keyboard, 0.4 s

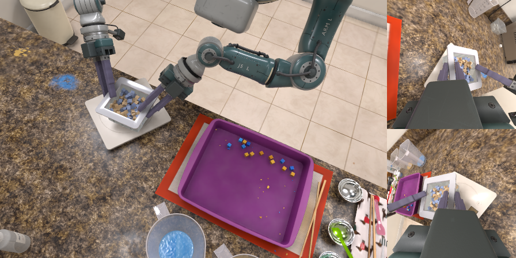R -198 622 442, 19 67 -72, -75 57 34, 16. L -94 620 390, -68 68 -28, -73 -59 33, 16. Camera 1633, 4 88 48, 100 -5 0

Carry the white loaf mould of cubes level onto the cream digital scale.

R> a4 f11 w4 x5 L> a3 f11 w3 x5
